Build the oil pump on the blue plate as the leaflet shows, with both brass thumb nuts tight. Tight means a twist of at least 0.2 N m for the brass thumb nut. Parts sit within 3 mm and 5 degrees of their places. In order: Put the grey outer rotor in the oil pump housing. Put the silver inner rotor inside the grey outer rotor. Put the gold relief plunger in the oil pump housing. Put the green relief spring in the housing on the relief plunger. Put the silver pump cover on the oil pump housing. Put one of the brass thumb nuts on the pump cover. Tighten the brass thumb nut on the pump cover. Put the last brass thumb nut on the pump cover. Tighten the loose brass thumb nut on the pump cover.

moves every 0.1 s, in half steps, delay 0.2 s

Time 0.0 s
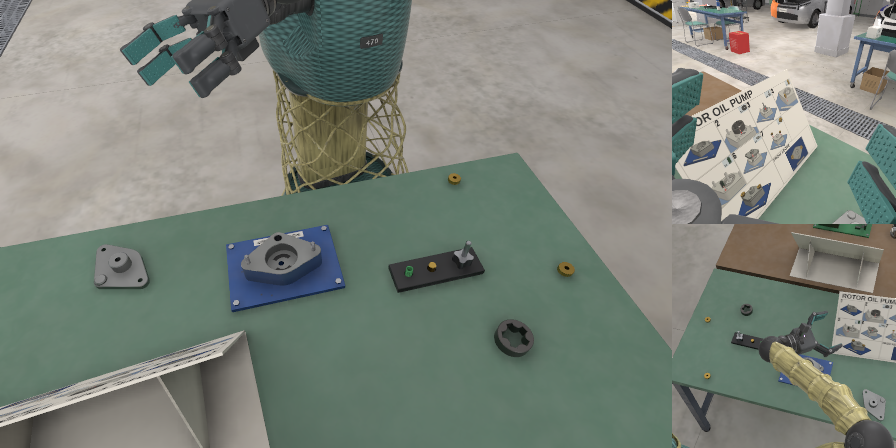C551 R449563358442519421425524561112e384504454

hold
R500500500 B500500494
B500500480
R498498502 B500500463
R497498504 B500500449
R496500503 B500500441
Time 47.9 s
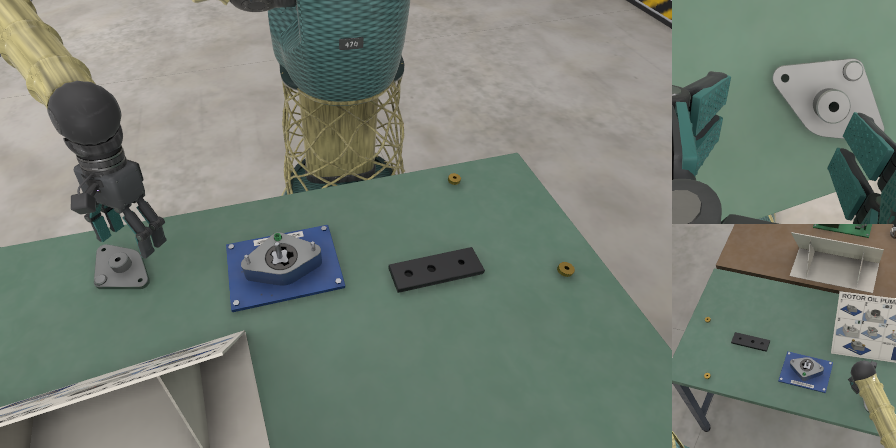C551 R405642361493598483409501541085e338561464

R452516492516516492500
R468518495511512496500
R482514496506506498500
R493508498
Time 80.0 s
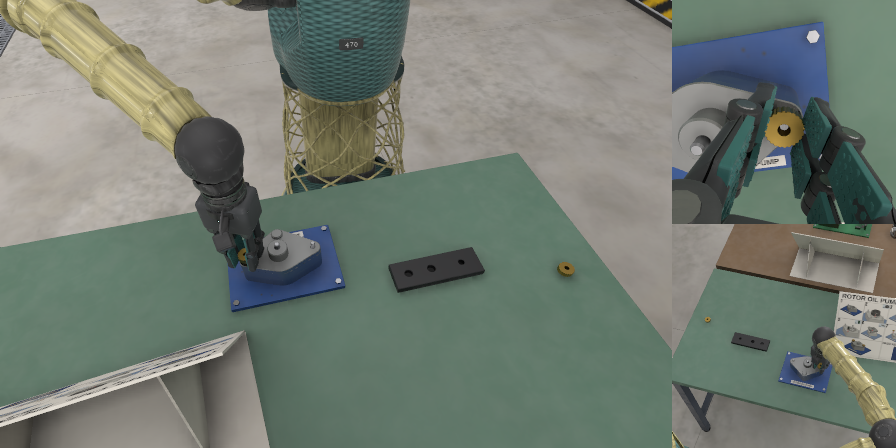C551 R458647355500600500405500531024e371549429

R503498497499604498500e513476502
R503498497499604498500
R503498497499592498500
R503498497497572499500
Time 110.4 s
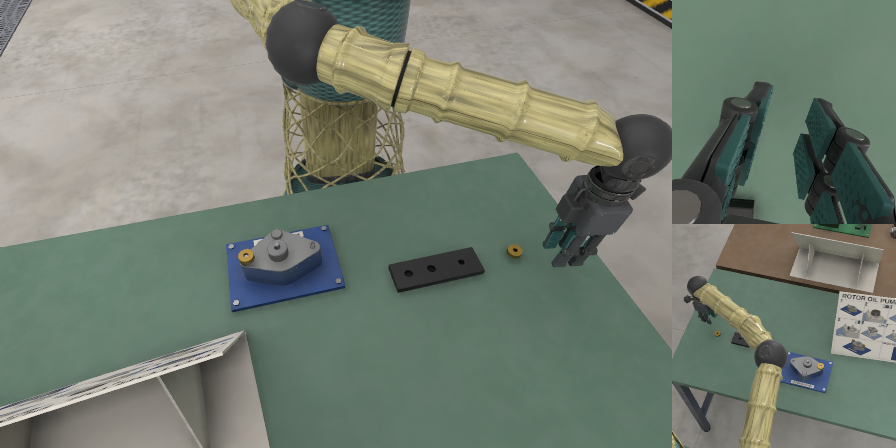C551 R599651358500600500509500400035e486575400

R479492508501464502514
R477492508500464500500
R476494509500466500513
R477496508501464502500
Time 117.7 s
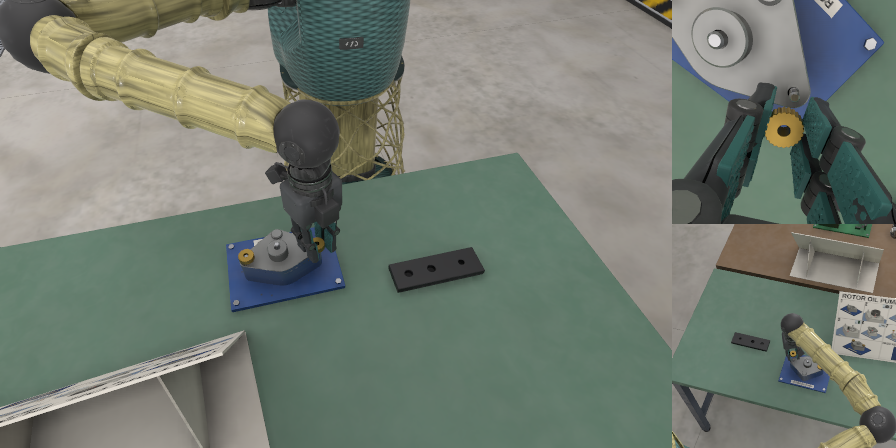C551 R489643358499600500580501560024e382575412

R501498504
R499500509
R494500513
R491500516
R491502516
R494504513
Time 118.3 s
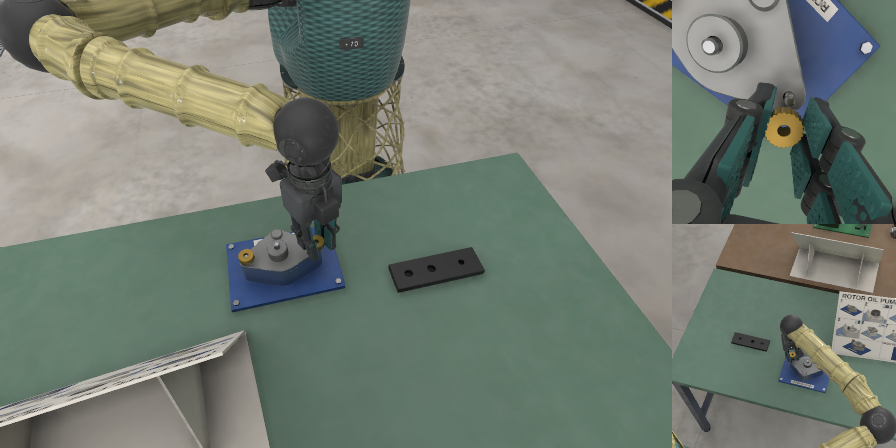C551 R489643359499600500580501560024e381575413

R496506508e492512503
R497508503
R498510501
R500508500
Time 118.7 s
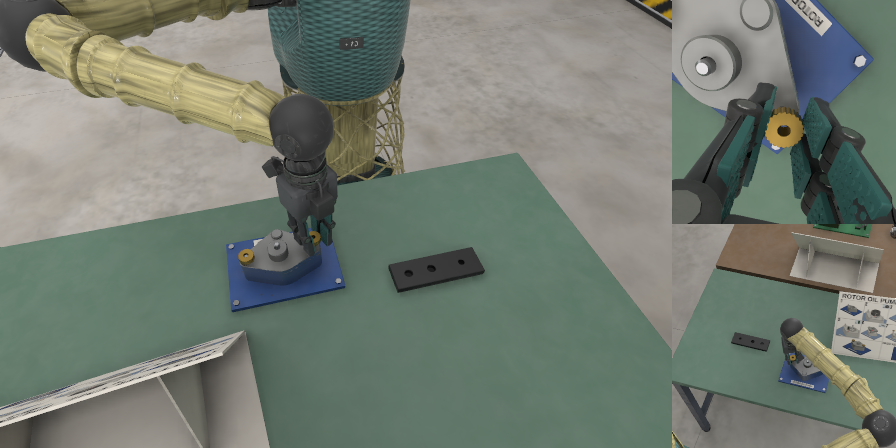C551 R487644362499600500580501561024e379576414

R502506499
R500504500
R501502502
hold
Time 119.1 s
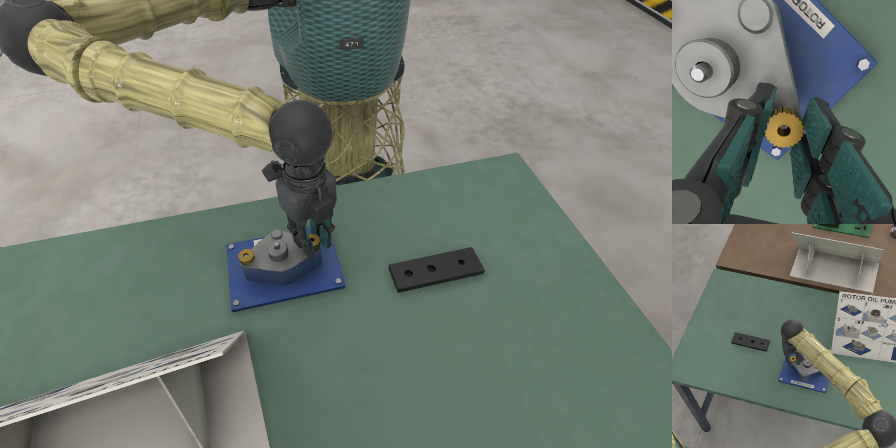C551 R487646362499600500580500560024e379578414

hold
R501502502500524500500
R503500501499550498500
R503500501499574498500
R503500501499592498500
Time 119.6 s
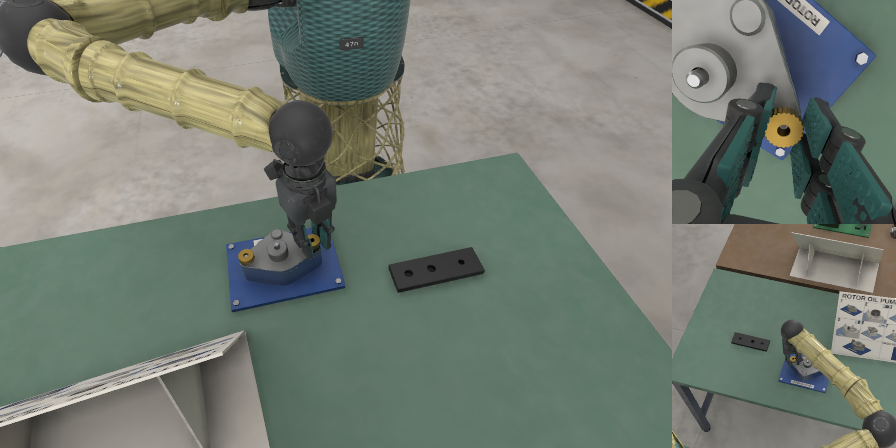C551 R487646362500600500587501550024e379577414

R504500500501600497500e504496499
R506500500501600497500
R506500498501600497500
R506500498499602496500e504496499
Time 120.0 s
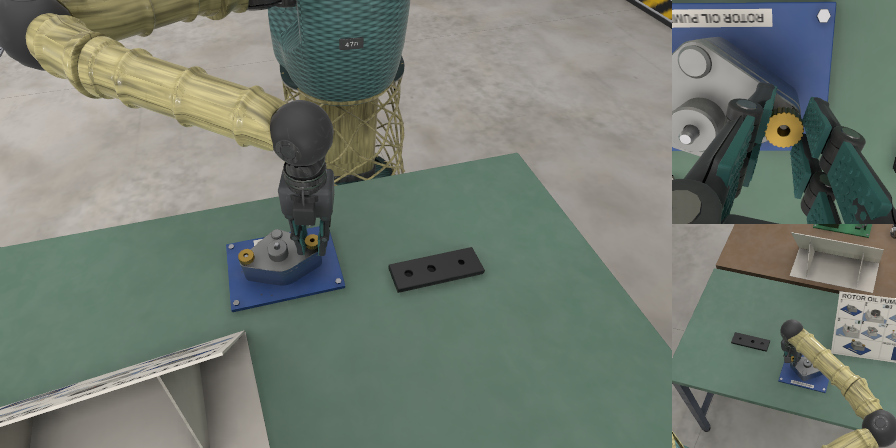C551 R487646362499600500599501484024e379575414

R506500498499602496500
R506500498499600496500
R505500496499600496500
R505500496499600496500
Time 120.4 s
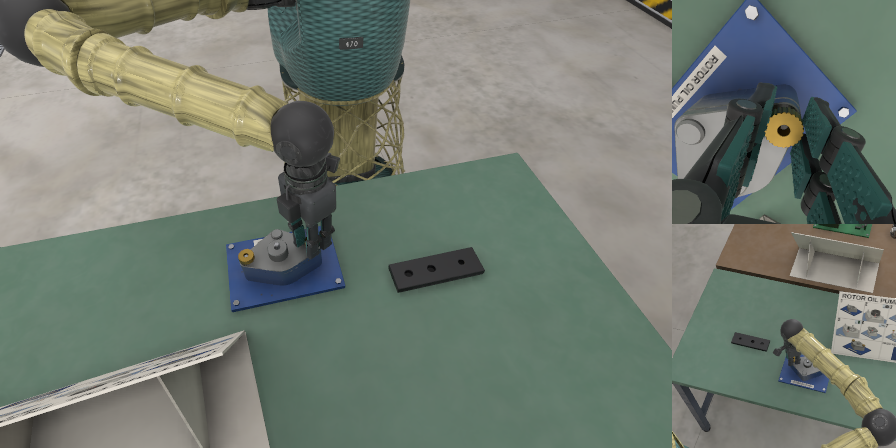C551 R487646362499600500560501420024e380574414

R505500496499602496500e503494501
R505500496499602498500
R504500494497600499500
R504500494497600497500e499490503
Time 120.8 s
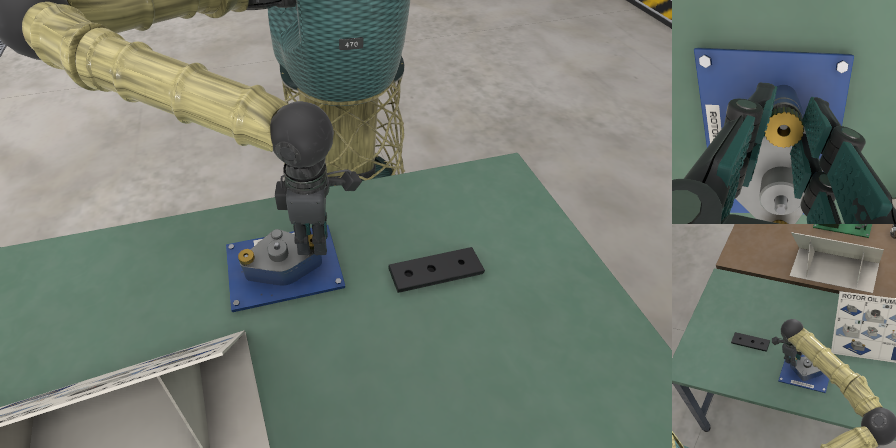C551 R487646362499600501489500401024e380571414

R502500495497600497500
R502498495497602497500
R502498493499602498500e501490502
R502498493499600498500
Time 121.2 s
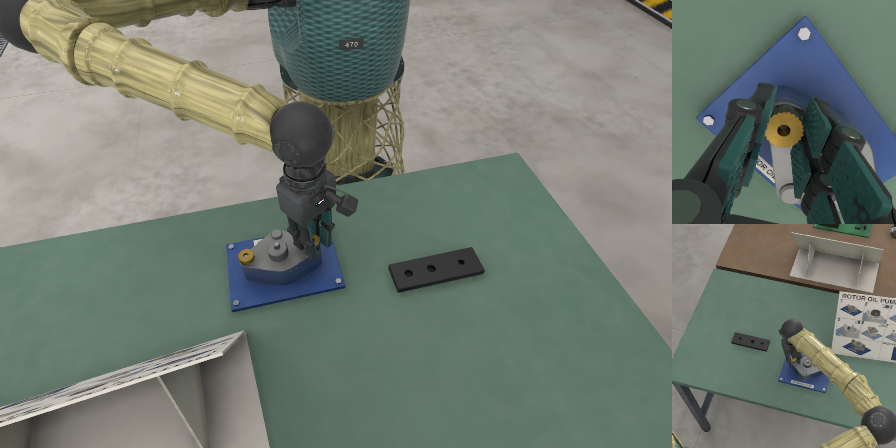C551 R487646362499600500424500435024e381568415

R501498496497600499500
R501498496497602499500
R499498496497602499500e498488505
R499498496499602498500
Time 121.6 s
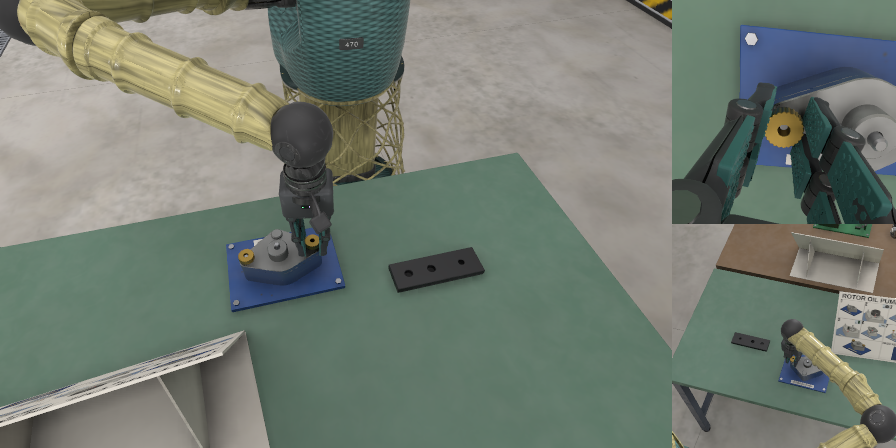C551 R487646362499600500400499506024e382565415

R499498496499600496500
R499498498497600499500
R499498498497600499500e503486503
R499498498499588498500
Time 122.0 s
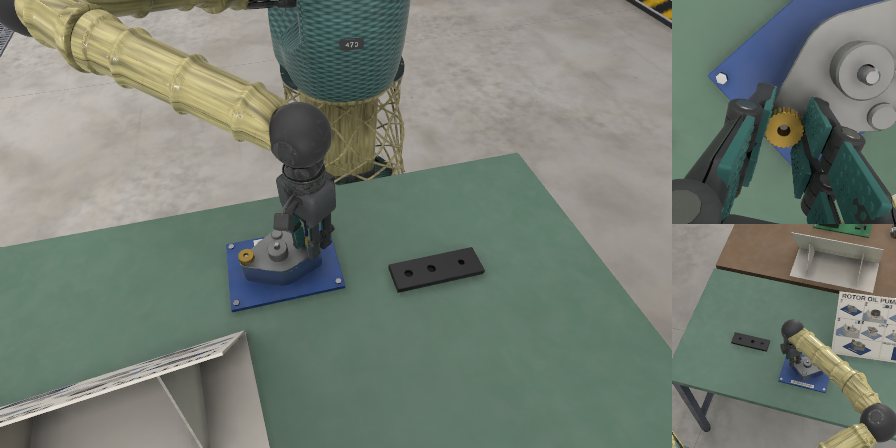C551 R487646362500600500432500573024e382562416

R499498498499570498500
R499498498498544501500
R499498498498518501500
hold
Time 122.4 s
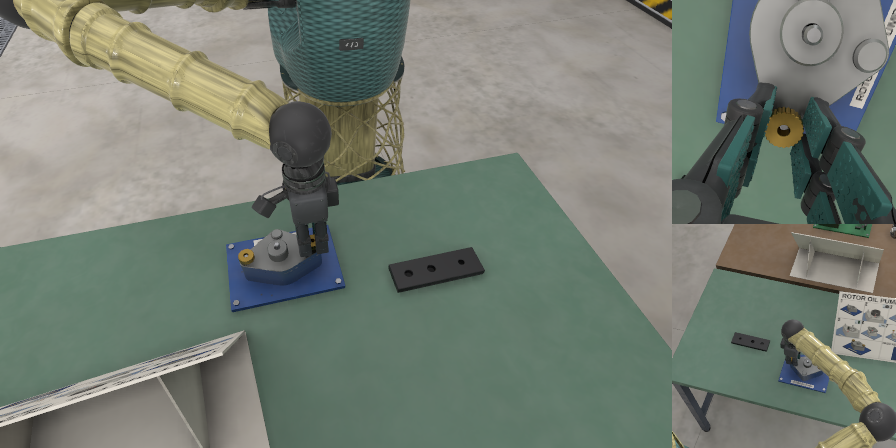C551 R487646362500600500485500599024e383559416

hold
R499498498500500500514
R499498498500500500510
hold
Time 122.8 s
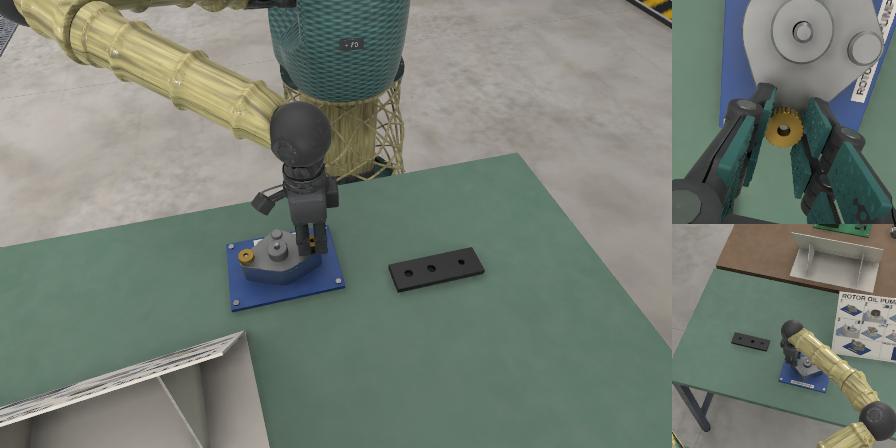C551 R487646362500600500489500599024e383559416

hold
R503498501498492501500
R506490500498472501500
R506482500500446500504
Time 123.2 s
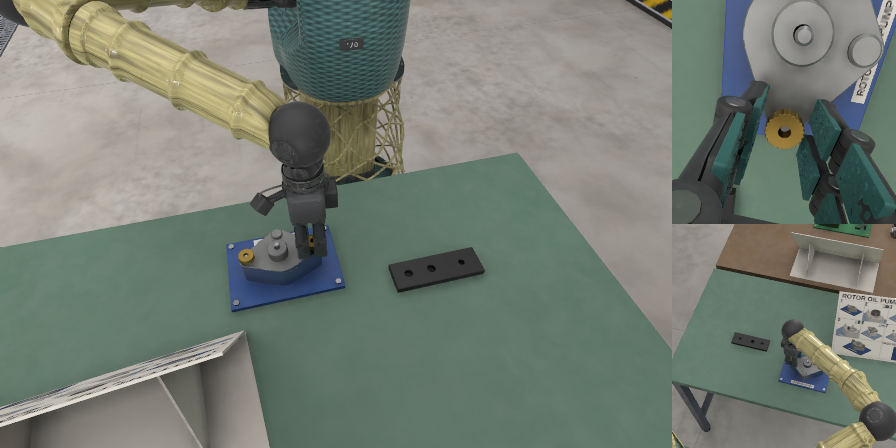C551 R487646361500600500488500599034e383559417

R503480501501420502500e495514498
R500484500501404502500
R500492500500398500500
R500496500498396501500
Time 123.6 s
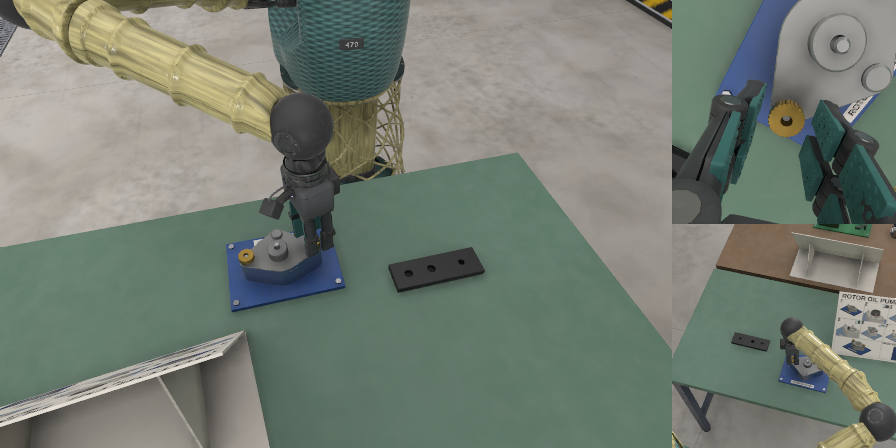C551 R488643362500600500445500583038e383560416

R500500500499396503500e495518498
R500500500499396503500
R500500500501396502500
R498498501501396502500e495518498
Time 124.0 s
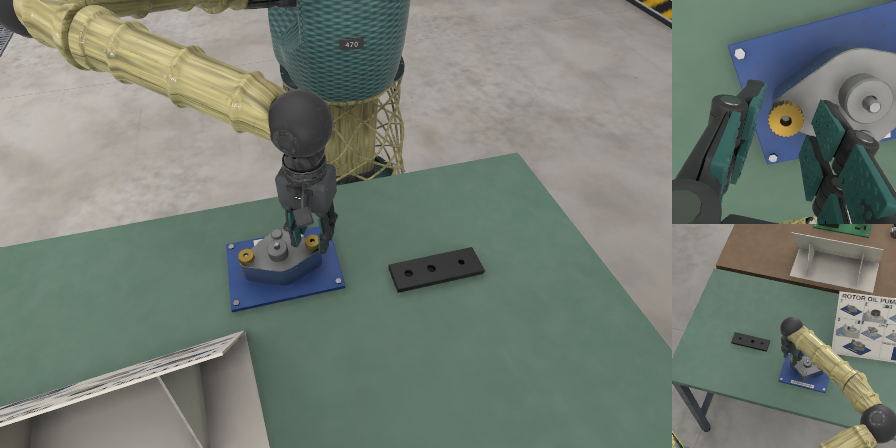C551 R487642361500600500402500520038e381563416

R501500502501396502500
R502500499498396501500
R502500499498396501500
R501500502501396502500e497518497
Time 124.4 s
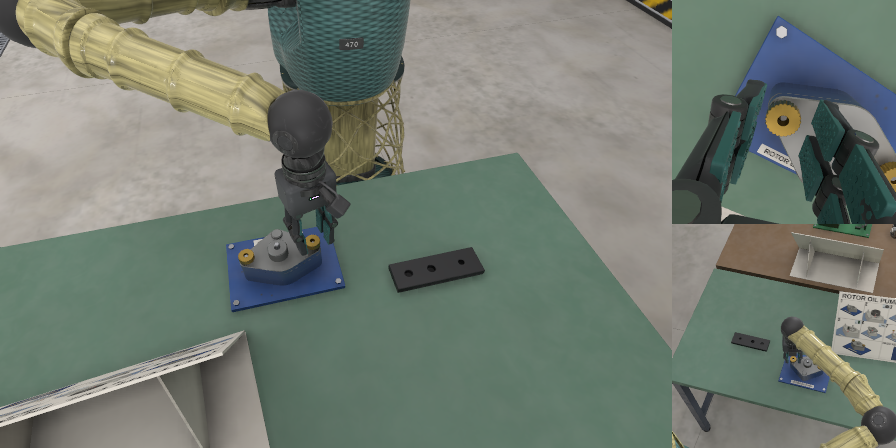C551 R487642361500600500417500445038e381566416

R501500502501396502500
R500500500501398502500
R500498500499396503500
R500500500498396501500e497516499
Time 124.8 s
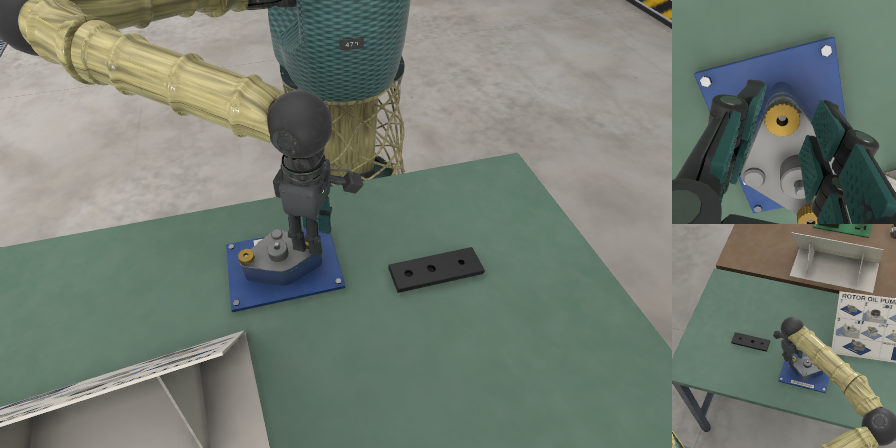C551 R487642361500600500480500402038e380569415

R500500500501396502500
R500500500501396502500
R503498501498396501500e497514499
R503500501499396503500
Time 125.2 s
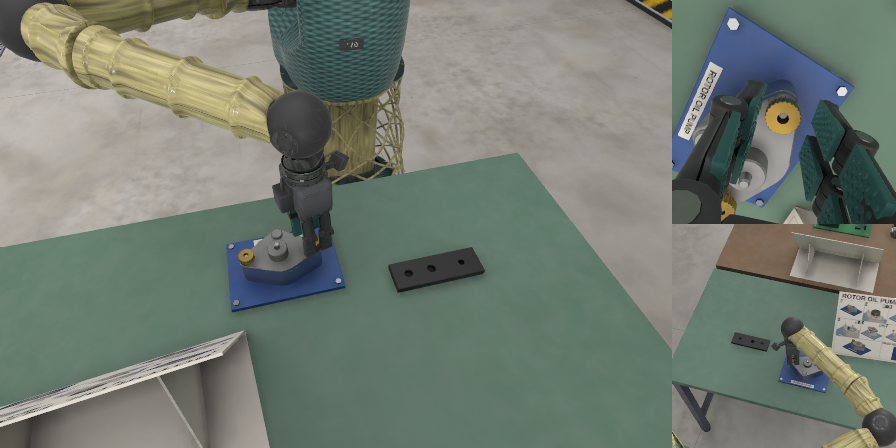C551 R487642361500600500555500416038e379572415

R500502500501396502500
R500500500501396502500e497512499
R500500500499398503496
R500508500499396503500
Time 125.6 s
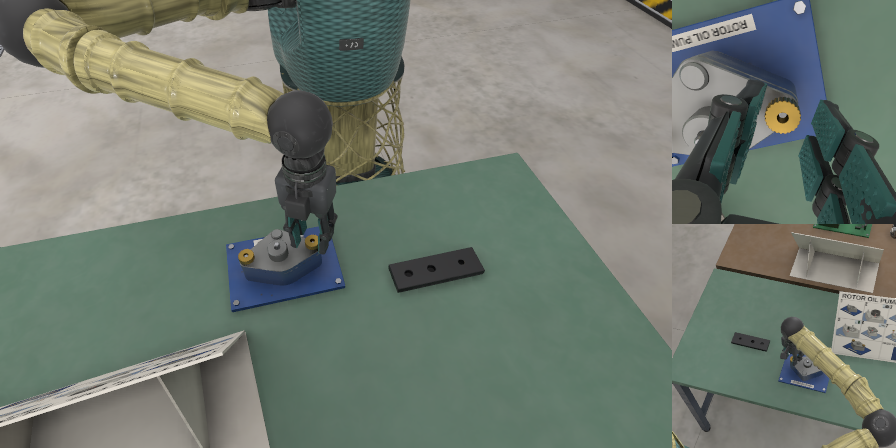C551 R487642361500600500598500480038e379574415

R502516499501400502500e501522496
R501520502501416502500
R500518500500438500500
R500510500500466500500
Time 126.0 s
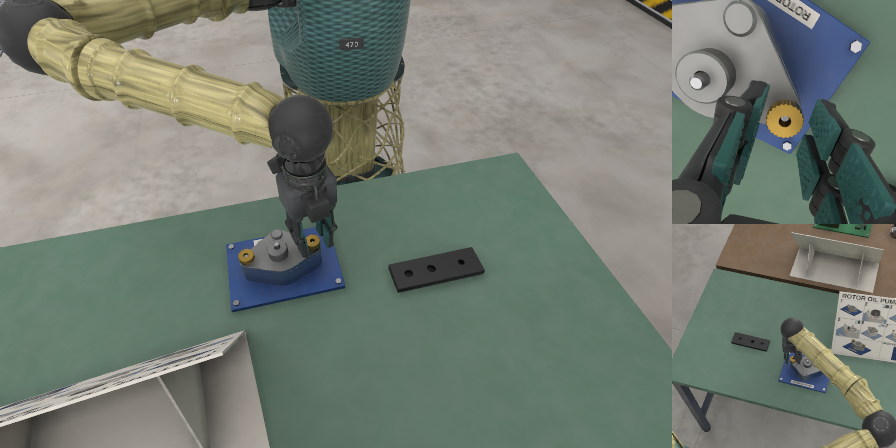C551 R487644361499600500585501552034e379577414

R500502500500490500484
hold
hold
hold
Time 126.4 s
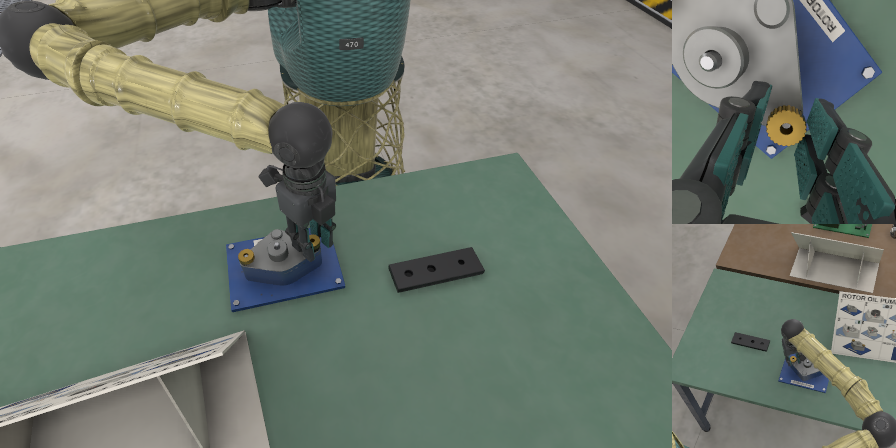C551 R487646362500600500572500569025e379579414

R499500498498504501500
R499500498498524501493
R499500498500550500504
R499500498500576500500
R499500498499596498500e502498499
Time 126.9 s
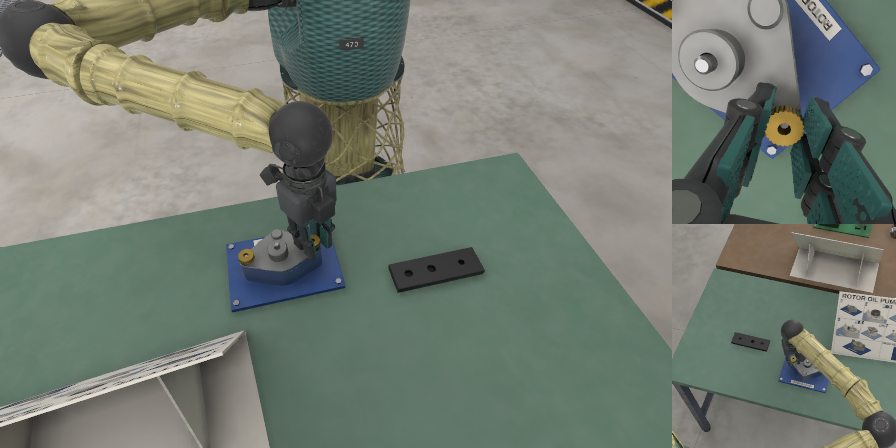C551 R487646362500600500577500564024e379579414

R500500500499604498500
R502500499499606498500
R502500499499604498500
R504500499499604498500e499492503
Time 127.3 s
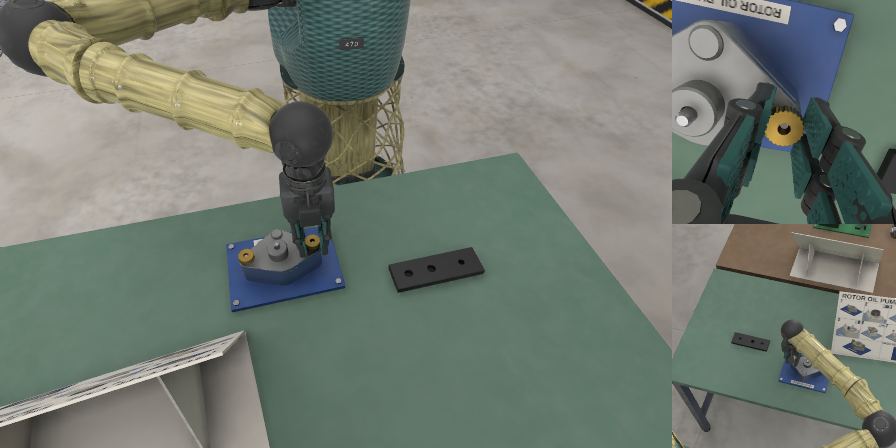C551 R487646362499600500600501504024e379578414

R504500499501604497500
R504500499499606496500
R504500499499606496500e500496500
R504500499499604496500
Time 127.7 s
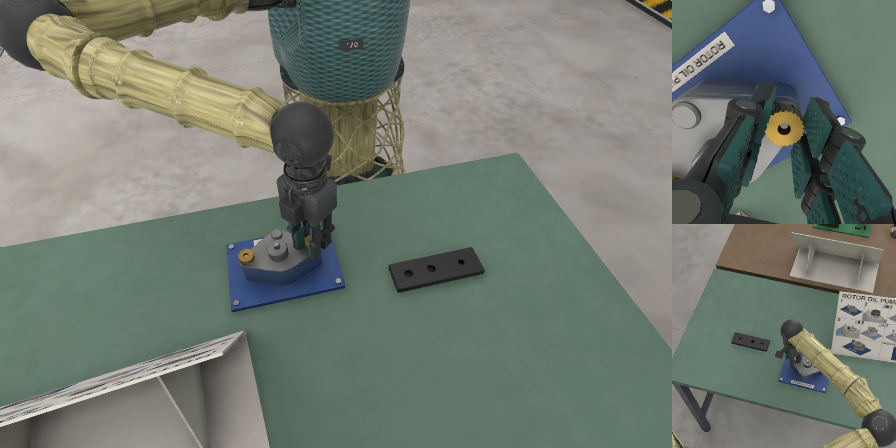C551 R487646362499600500574501432024e380575414

R504500499499604496500
R504500499499604498500
R506500498499606498500e503490501
R506500498499606498500
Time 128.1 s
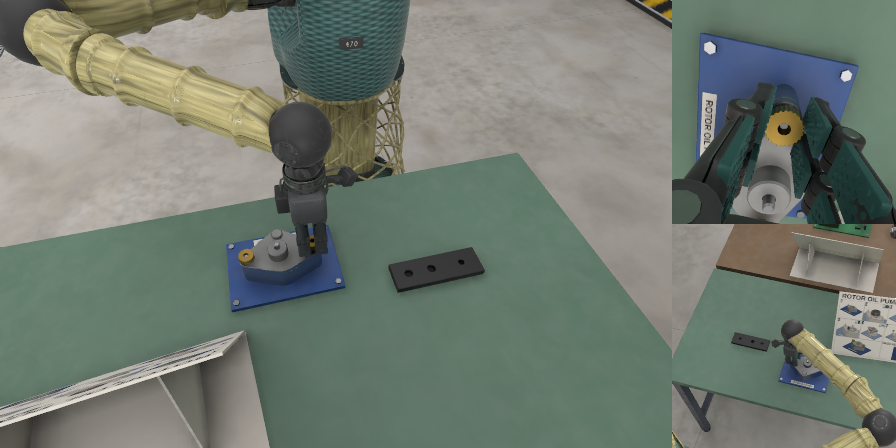C551 R487646362500600500504500400024e379573414

R505500496499604498500e501490502
R505500496497604499500
R505500496497604499500e501490502
R505500496499604496500
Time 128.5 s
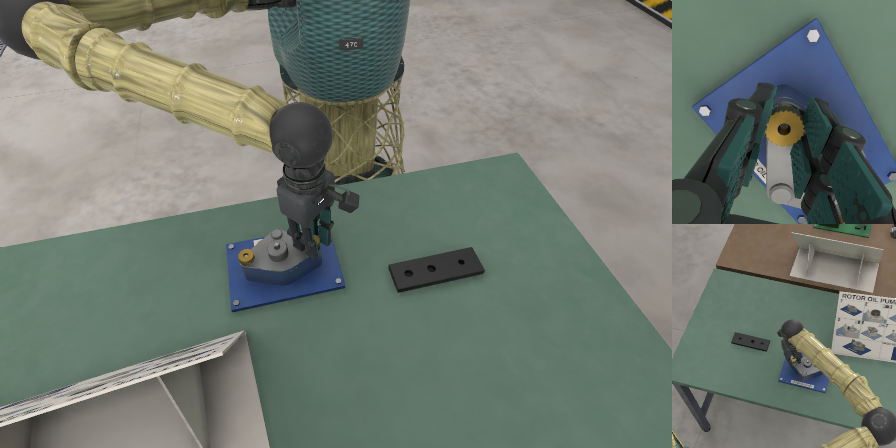C551 R487646362499600501432500426024e380571415

R503500497499606496500
R503500497499606498500e503488501
R503498497499604498500
R503498497499604498500
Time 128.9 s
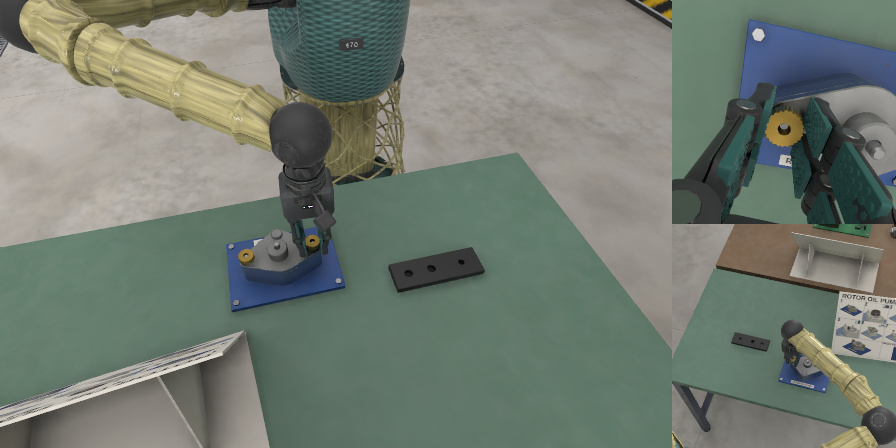C551 R487647362500600500400500496024e381568415

R503498497499606498500e503488501
R503498497499604498500
R501498497499588498500
R501498497497568499500
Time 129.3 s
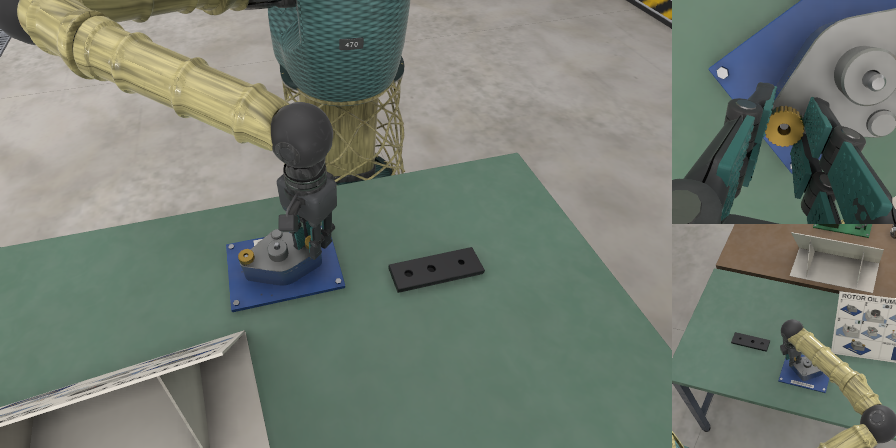C551 R487647362499600500426499568024e382565415

R501498497497542499500
hold
hold
R501498497497500499515
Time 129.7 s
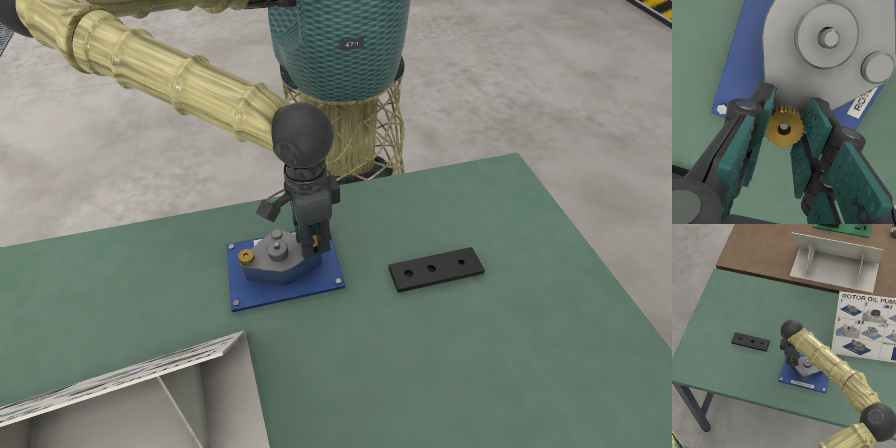C551 R487647362499600500469499595024e382562415

R501498497497500499509
hold
hold
hold
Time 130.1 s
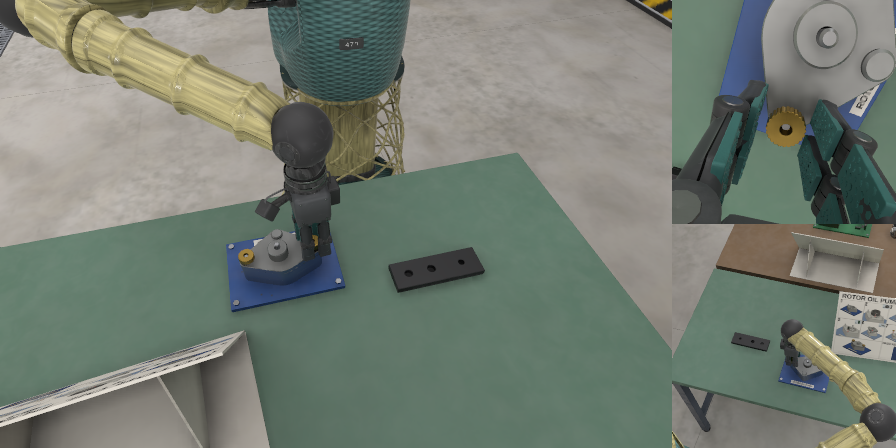C551 R487647361500600500470500595034e382562416

R500494500500482500500
R500486500500456500504e494506502
R500480500501430502500e496510500
R501480502501410502500e496510500
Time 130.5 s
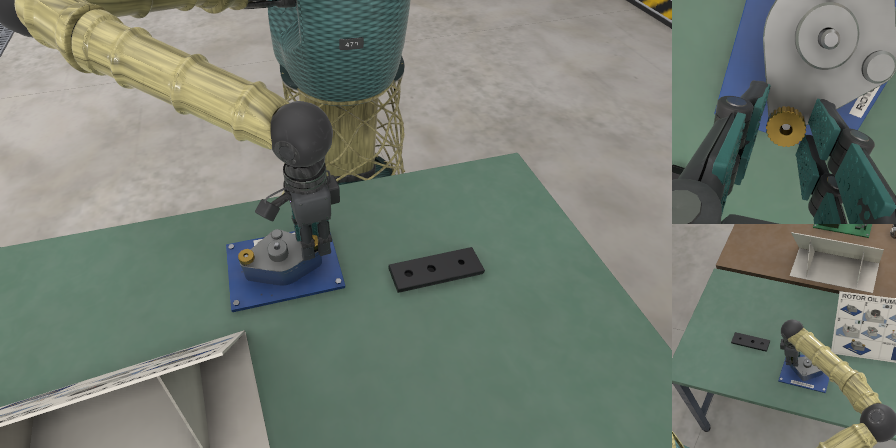C551 R487646361500600499465501594033e382562416

R503488501501398502500e496510499
R503496501499396503500e496512500
R500500500499396503500
R500498500501396502500
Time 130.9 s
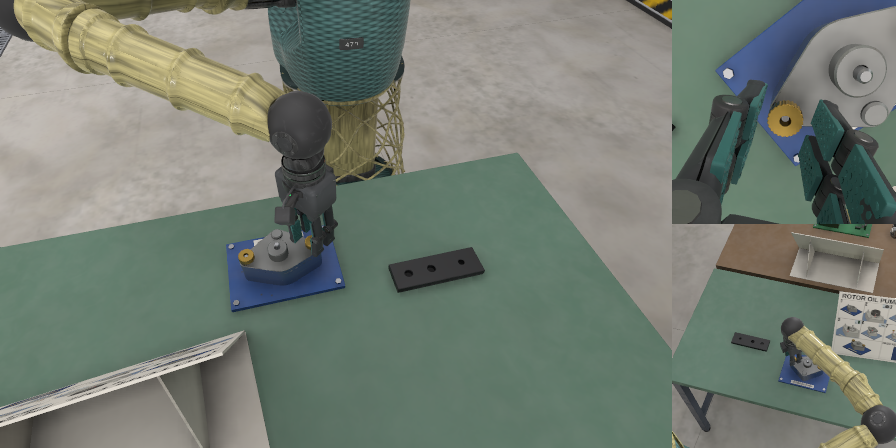C551 R487642362500600500416500555037e381564416

R502498499500396500500e495518498
R502500499500396500500
R500502500499396503500
R500500500499396503500e497514499
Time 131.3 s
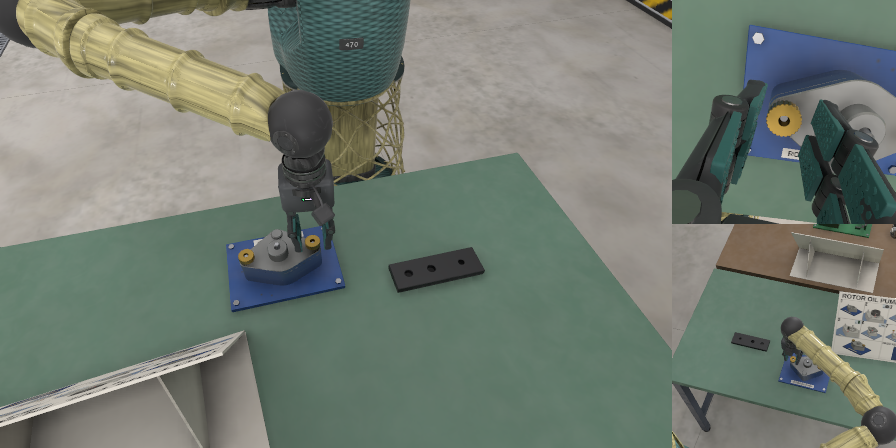C551 R487642361500600500402500480037e380567415

R501498502501396502500
R500500500501396502500
R500500500499396503500e496512499
R501500502499396503500
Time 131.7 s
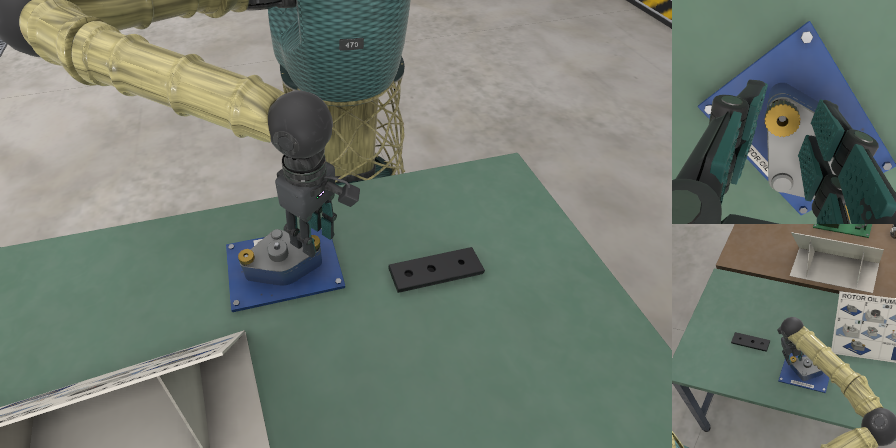C551 R487642361500600500445500416037e380570415

R501500502501398502500
R502498499501398502500e496514499
R502500499500396500500
R500502500501396502500
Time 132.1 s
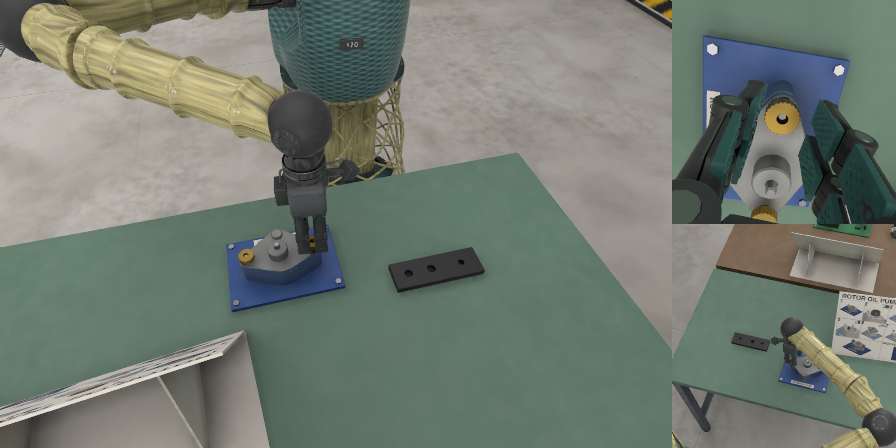C551 R487642361499600499520500402037e379572415

R500498500501396502500e497510499
R503498501499396503500
R500500500499396503500
R500502500501396502496e497514499
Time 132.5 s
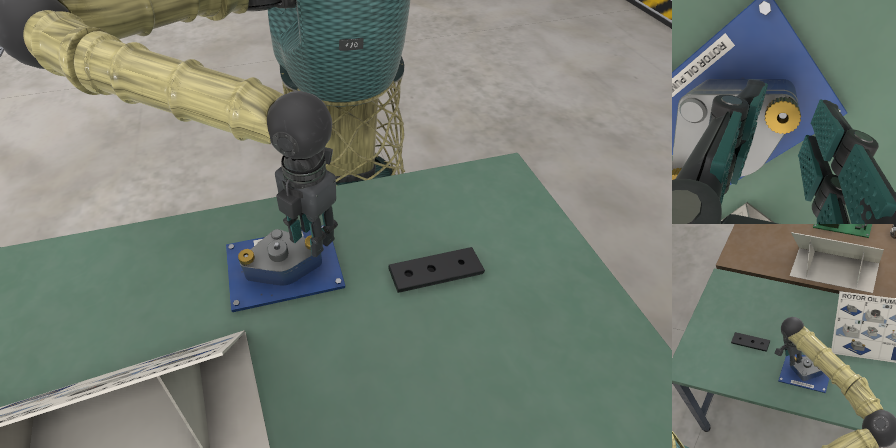C551 R487642361500600500583500445037e379575414

R500506500501396502500
R500514500501396502500
R501516502500408500500e499516498
R503518501500428500500e497518499
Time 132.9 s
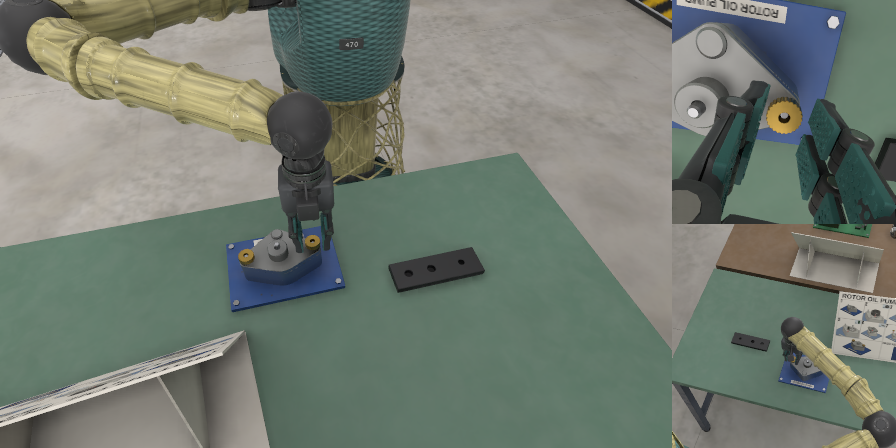C551 R487643361500600500598500520034e379578414

R500514500498456501500e501514497
R500506500498482501485
R501500502500496500500
hold
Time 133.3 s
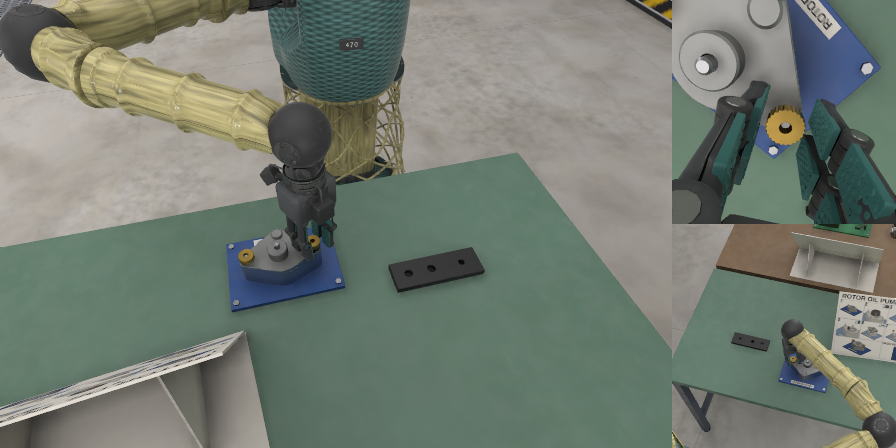C551 R487647361500600500574500568034e378581414

hold
hold
R499498498500516500493
R499498498500538500504
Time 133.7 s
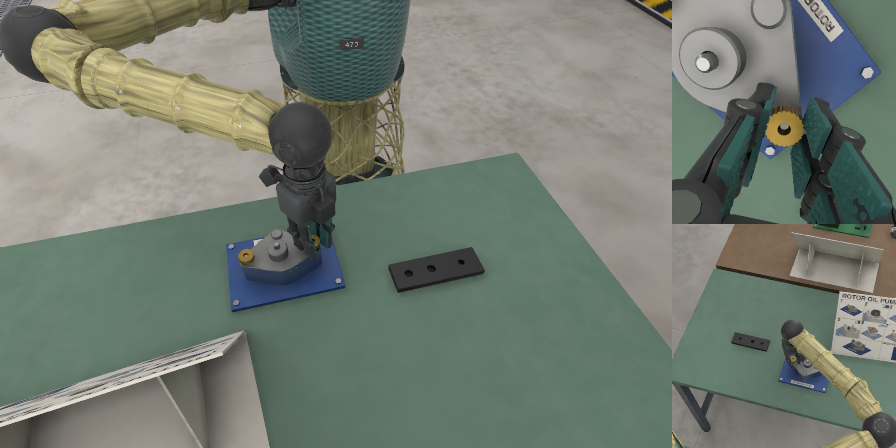C551 R487647362500600500572500569024e378581414

R499498498500566500500
R501498497500590500500
R501498497499602498500e502496499
R502498499499606498500
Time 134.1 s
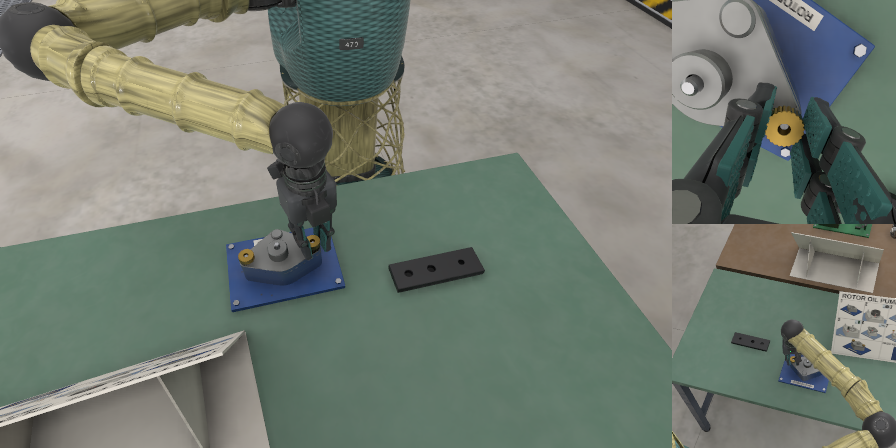C551 R487647362499600500592501539024e379580414

R502498499499606498500
R502498499499604498500
R504498499499604496500e497494503
R504498499499606496500
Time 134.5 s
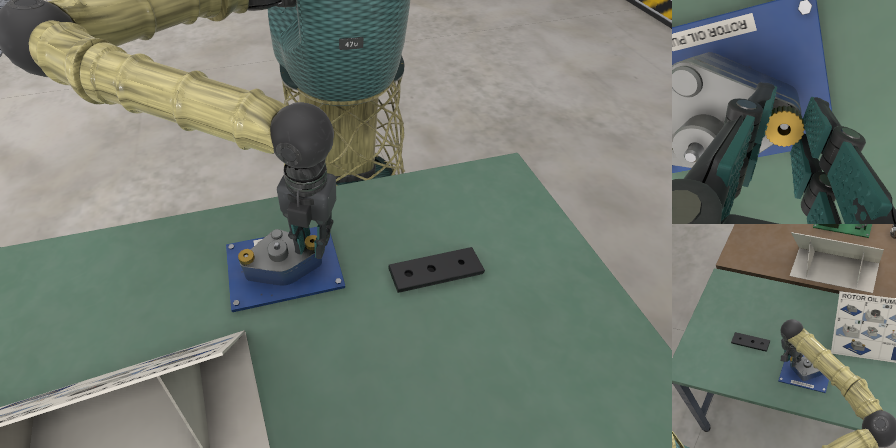C551 R487647362499600500593501463024e379578414

R504500499499606496500
R504500499499606496500e497494503
R504500499499606496500
R504498499499606498500e502496499
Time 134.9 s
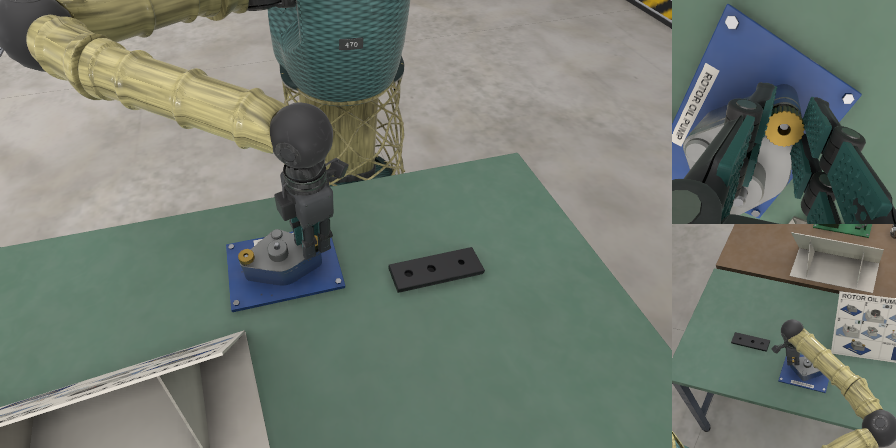C551 R487647362499600500540500408024e379576414

R503498497499606498500
R503498497499606498500
R503498497497604499500
R505498496497604499500e499490503
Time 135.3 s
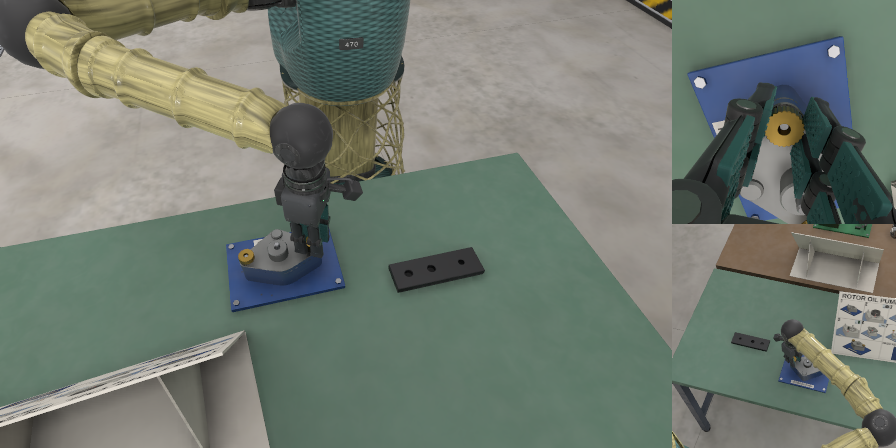C551 R487647362499600501463500407024e379574414

R503498497499606496500
R503498497499606496500
R503498497499606498500e503488501
R503498497499606498500
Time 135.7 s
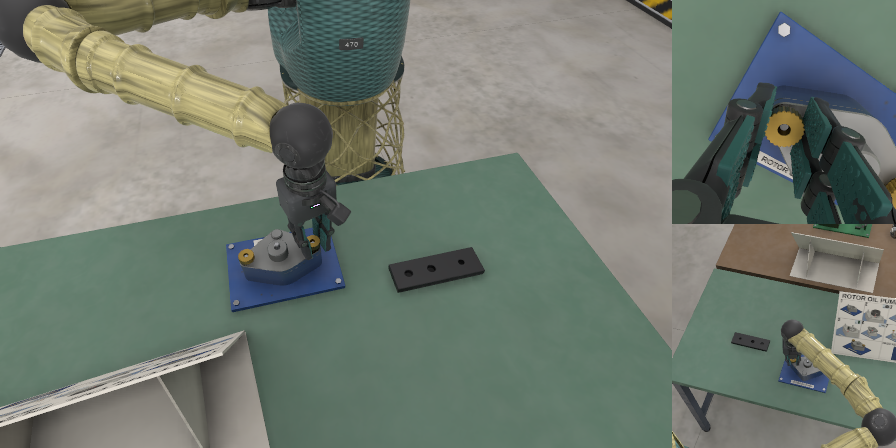C551 R487647362500600500408500460024e380572415

R503498497499606498500
R501498497499606498500e503490501
R501498497497606499500
R501498497499606498500
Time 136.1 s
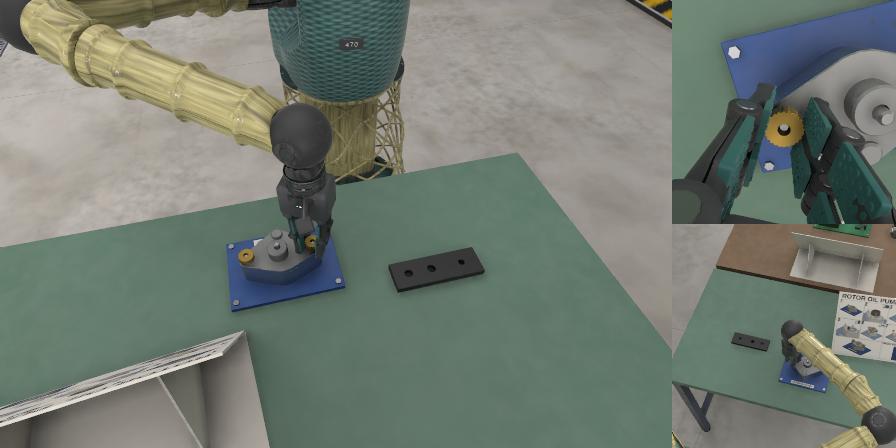C551 R487647362499600500407499537024e381569415

R501498497499598498500e503490501
R501498497499578498500
R501498497497552499500
R501498497498526501500
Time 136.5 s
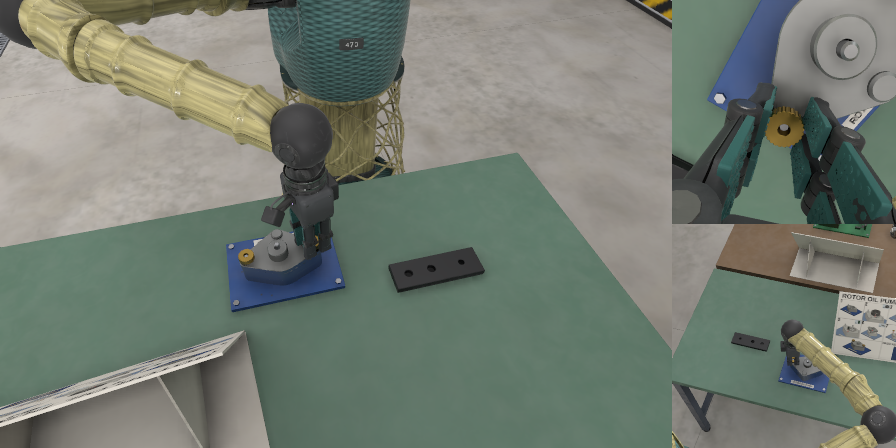C551 R487647362500600500456500590024e381567415

hold
hold
R501498497500500500514
R501498497500500500510
